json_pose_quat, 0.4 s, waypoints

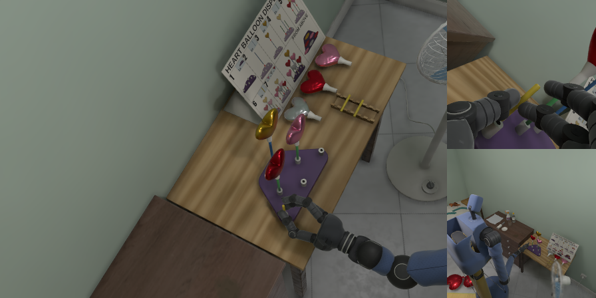R 730 -142 94, 100 2 0, 2 -75 67, 13, tips 0 -13 177, 15 38 178, -15 6 175. Base. Camera 434 237 1526, 35 -29 -89, -83 -54 -16
{"arm": {"position": [0.730, -0.142, 0.094], "rotation": [0.244, 0.659, 0.260, 0.663], "gripper": 0.013, "thumb": [0.000, -0.013, 0.177], "index": [0.015, 0.038, 0.178], "middle": [-0.015, 0.006, 0.175]}, "base": [0.000, 0.000, 0.000]}

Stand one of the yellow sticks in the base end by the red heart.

{"arm": {"position": [0.731, -0.143, 0.084], "rotation": [0.246, 0.658, 0.263, 0.662], "gripper": 0.000, "thumb": [0.000, -0.004, 0.173], "middle": [-0.015, -0.008, 0.168]}}
